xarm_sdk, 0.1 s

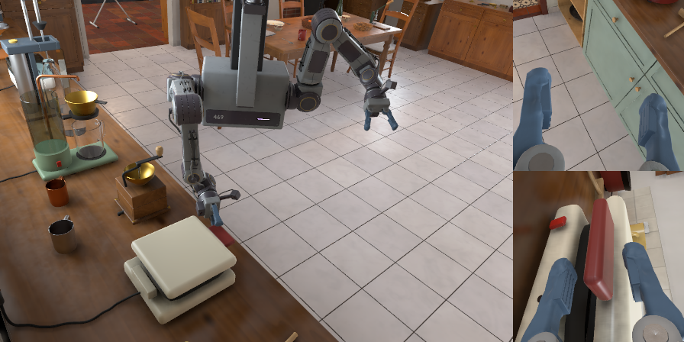R 467 -79 999, 95 26 -17, 16 5 99, 39. L 278 416 1262, 86 3 -50, 0 -100 -7, 72. Camera 1316 -87 1791, -82 10 -56, 6 99 9
right.set_servo_cartesian([467.2, -78.8, 998.8, 99.9, 0.3, 105.6])
right.set_gripper_position(461)
left.set_servo_cartesian([277.6, 415.8, 1262.3, -172.1, -59.4, -6.9])
left.set_gripper_position(850)

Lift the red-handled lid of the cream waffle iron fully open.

right.set_servo_cartesian([474.2, -76.1, 997.5, 98.3, 0.1, 105.6])
right.set_gripper_position(342)
left.set_servo_cartesian([277.8, 415.9, 1262.3, -172.2, -59.4, -6.8])
